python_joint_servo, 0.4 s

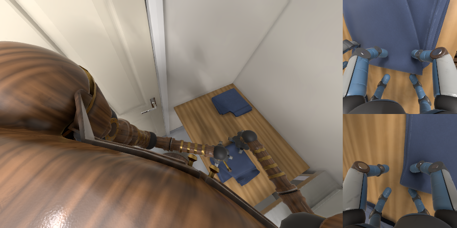R joints 85 47 -123 108 17 -81 -53, 528 -377 33, 24 -27 -93, -10 95 -30, 84, tips 0 -53 177, 52 -2 177, 0 50 177, -51 0 177. L joints 19 10 -92 98 1 -79 82, 359 -245 35, 24 -26 -93, -97 -16 -20, 94, tips 0 56 179, 58 0 179, 0 -58 179, -57 -1 179. Torso joints 567. Base. Camera 88 26 971, 40 21 -90, 46 -89 0
right.servo_j([1.482, 0.815, -2.155, 1.884, 0.292, -1.411, -0.919])
right.gripper.move(0.084)
right.move_thumb(0.000, -0.053, 0.177)
right.move_index(0.052, -0.002, 0.177)
right.move_middle(0.000, 0.050, 0.177)
right.move_ring(-0.051, 0.000, 0.177)
left.servo_j([0.331, 0.182, -1.600, 1.713, 0.019, -1.376, 1.435])
left.gripper.move(0.094)
left.move_thumb(0.000, 0.056, 0.179)
left.move_index(0.058, 0.000, 0.179)
left.move_middle(0.000, -0.058, 0.179)
left.move_ring(-0.057, -0.001, 0.179)
torso.move(0.567)
base.move(0.000, 0.000, 0.000)

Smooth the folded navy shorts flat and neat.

right.servo_j([1.498, 0.818, -2.175, 1.892, 0.277, -1.397, -0.909])
right.move_thumb(0.000, -0.052, 0.179)
right.move_index(0.056, 0.000, 0.180)
right.move_middle(0.000, 0.052, 0.179)
right.move_ring(-0.053, 0.000, 0.179)
left.servo_j([0.367, 0.171, -1.636, 1.711, -0.001, -1.365, 1.435])
left.gripper.move(0.058)
left.move_thumb(0.000, 0.045, 0.177)
left.move_index(0.042, 0.000, 0.176)
left.move_middle(0.000, -0.042, 0.176)
left.move_ring(-0.042, 0.000, 0.175)
